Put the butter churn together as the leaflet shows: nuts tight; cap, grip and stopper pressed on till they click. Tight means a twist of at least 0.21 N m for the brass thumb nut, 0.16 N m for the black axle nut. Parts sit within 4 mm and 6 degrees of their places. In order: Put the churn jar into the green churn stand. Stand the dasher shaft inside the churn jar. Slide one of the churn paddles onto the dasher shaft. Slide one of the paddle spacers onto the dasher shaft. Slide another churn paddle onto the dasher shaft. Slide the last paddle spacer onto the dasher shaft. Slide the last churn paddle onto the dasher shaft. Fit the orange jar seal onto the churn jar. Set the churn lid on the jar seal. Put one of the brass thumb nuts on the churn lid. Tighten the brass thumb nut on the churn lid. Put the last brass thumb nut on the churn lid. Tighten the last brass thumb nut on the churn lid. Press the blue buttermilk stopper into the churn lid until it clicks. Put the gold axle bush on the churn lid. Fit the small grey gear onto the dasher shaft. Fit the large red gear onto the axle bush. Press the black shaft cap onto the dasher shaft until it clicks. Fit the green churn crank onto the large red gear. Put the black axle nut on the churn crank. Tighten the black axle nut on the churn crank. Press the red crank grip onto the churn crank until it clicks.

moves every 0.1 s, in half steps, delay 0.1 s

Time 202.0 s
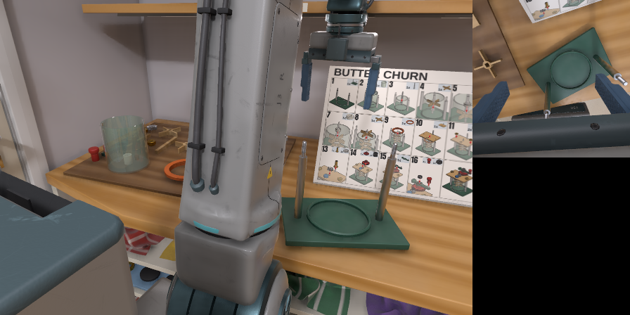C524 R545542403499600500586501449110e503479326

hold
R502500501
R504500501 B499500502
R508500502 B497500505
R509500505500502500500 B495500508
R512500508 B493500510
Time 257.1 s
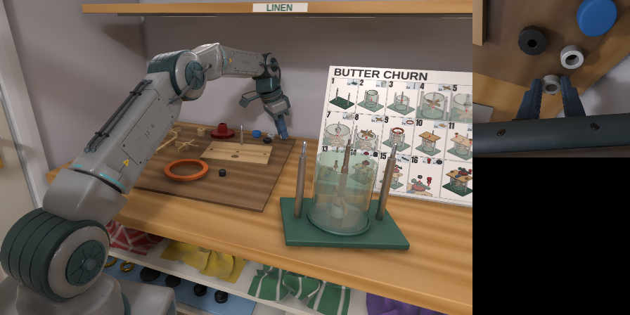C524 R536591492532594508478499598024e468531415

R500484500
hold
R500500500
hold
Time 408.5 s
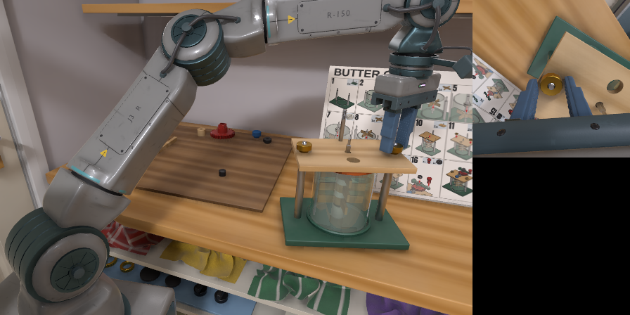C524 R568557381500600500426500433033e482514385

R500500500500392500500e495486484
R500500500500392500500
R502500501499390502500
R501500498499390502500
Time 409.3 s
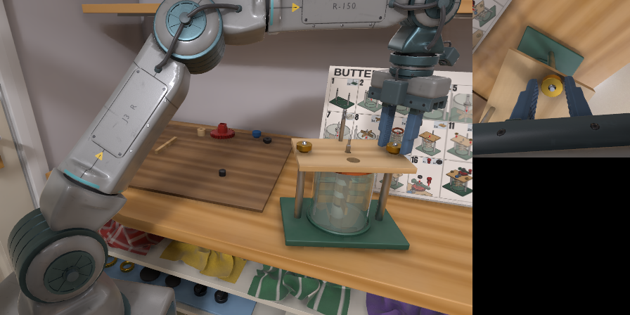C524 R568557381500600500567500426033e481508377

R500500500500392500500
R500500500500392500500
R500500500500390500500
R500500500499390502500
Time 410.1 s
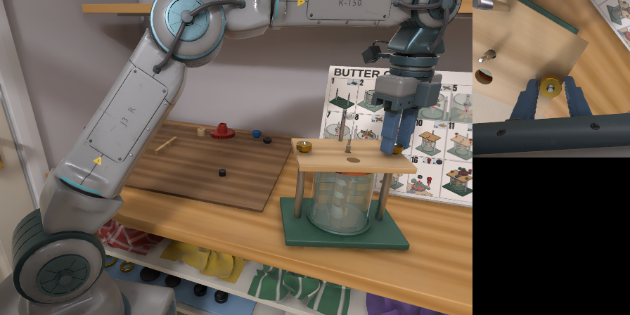C524 R568557381500600500575500566033e481506369

R502502501501554498500
R502502501501600498500
R502500501501608498500
R500500500500608500500
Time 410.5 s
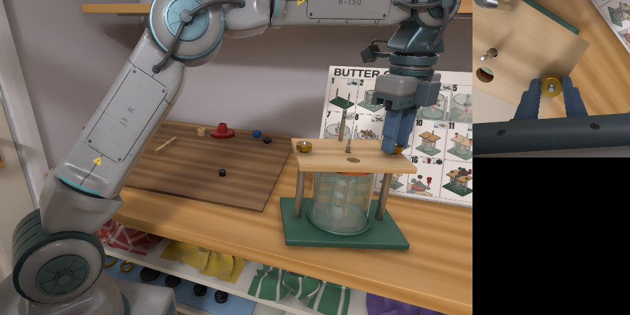C524 R568557381500600500594500535027e481506371

R500500500501608498500
R500500500501608498500e498508527
R500500500498608499500
R500500500498606499500
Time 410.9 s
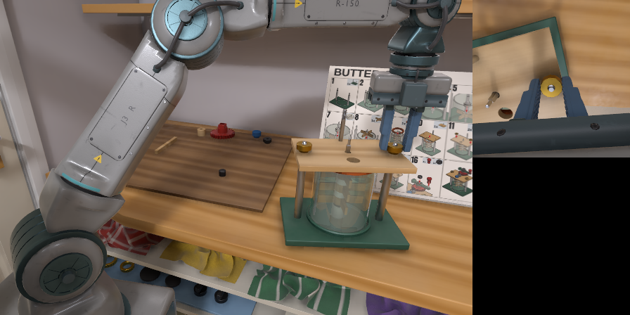C524 R568557381500600500592500460027e481508376

R500500500501606498500
R498500499501608498500
R498500499500608500500
R497500501500606500500
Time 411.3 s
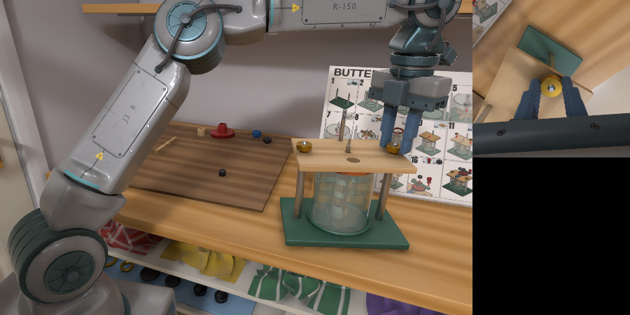C524 R568557381500600500538500408027e481510379

R497500501500606500500e502514526
R497498501500606500500
R497498501500608500500
R497498501501608498500
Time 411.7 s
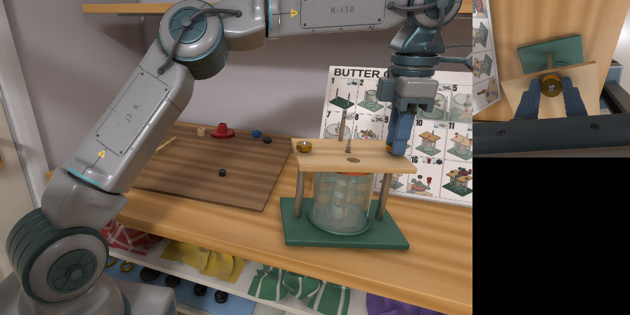C524 R568557381500600500465500407027e482513384

R497498501501608498500
R497498503500606500500e505518523
R499498504500600500500
R499498502500564500500
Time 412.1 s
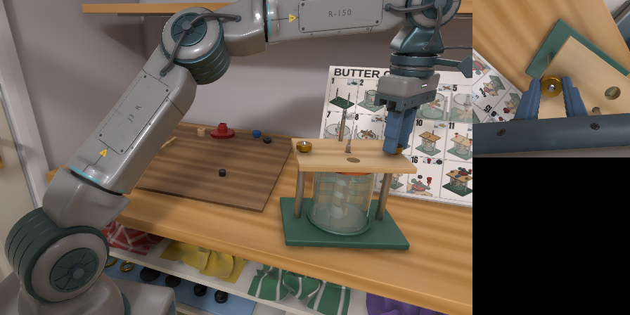C524 R568557381499600500410499457027e482516388

R500498500501526498500
hold
hold
R500500500500500500500
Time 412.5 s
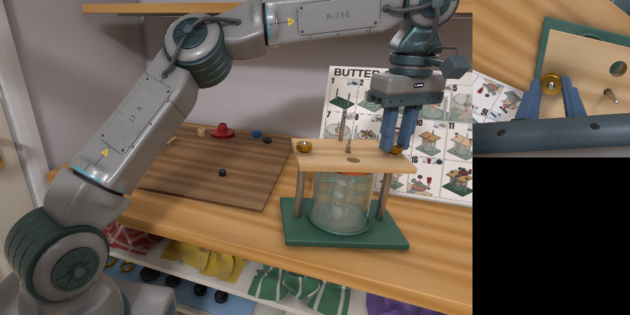C524 R568557381500600500403500475025e482516389

hold
R500500500500518500500
R500498500500550500500
R500498500500556500500
R498498499500532500500
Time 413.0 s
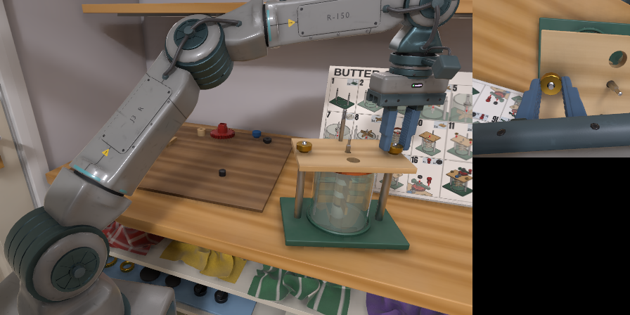C524 R568557381500600500400500500025e483517390

hold
hold
R499498497500548500500
R499498497501594498500e506520519
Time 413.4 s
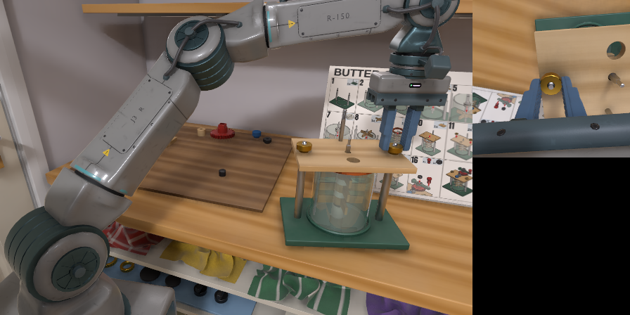C524 R568557381500600500401500514025e483518390

R498498499501618498500
R497498501500612500500
R497500501500574500500
R497500501500530500506
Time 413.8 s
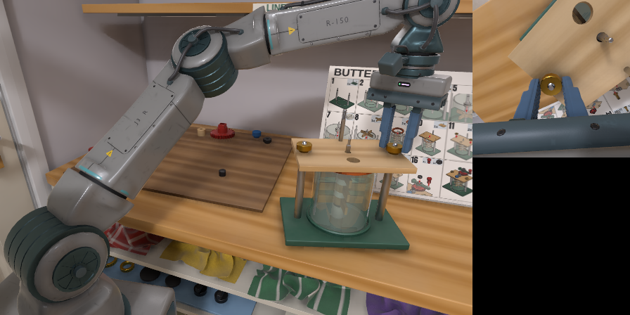C524 R568557381500600500434500575027e484521394

R497500501500506500500
R500496500
R500474500500498500500
R496450501500492500509
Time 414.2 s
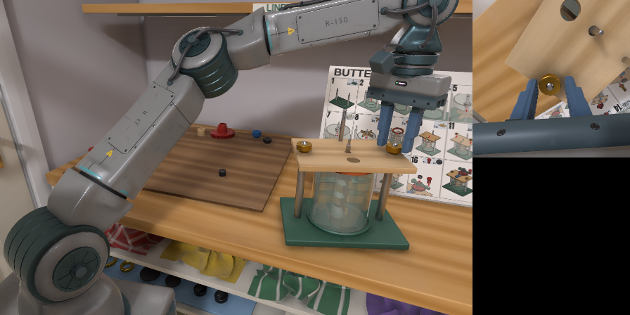C524 R568555381500600500436500577033e484521393

R479430506497480501500e494472473
R460422514497470503500e477462474
R436432521496462505500e452458493
R419450522496462505500
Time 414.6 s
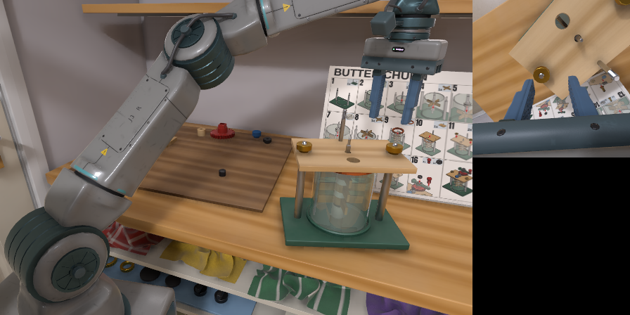C524 R561541383499600498423500563042e480514389

R409472527494462504500
R403488525495462503500
R403508525495460503500
R406520524494460504500
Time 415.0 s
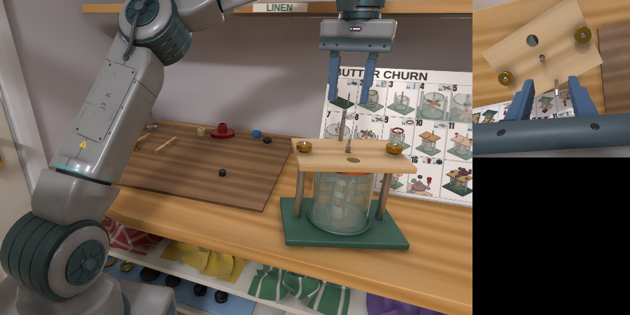C524 R541538389498600494408500540042e458505392

R410532525494462504500e397474500
R415540527493462502500
R419550530493462502500
R424554534493462502500
